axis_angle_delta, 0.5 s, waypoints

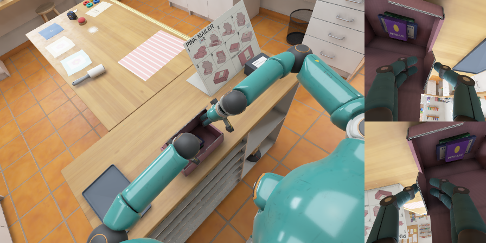R 492 -88 992, 53 0 -85, 14 99 8, 19, tips 0 -19 146, 12 17 147, -12 17 146. L 493 112 992, 53 1 -85, -16 98 -8, 32, tips 0 26 145, 12 -24 146, -12 -24 147. Base. Camera 126 224 1697, 51 -26 -82, -66 -73 -18

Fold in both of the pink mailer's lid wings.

right position: -1.5 -3.4 2.5; gripper: 1.8; thumb: 0.0 0.1 0.0; index: 0.0 0.0 0.0; middle: 0.0 0.0 0.0
left position: -1.4 3.4 2.5; gripper: 3.2; thumb: 0.0 0.0 0.0; index: 0.0 0.1 0.0; middle: 0.0 0.0 0.0
base: 0.0 0.0 0.0
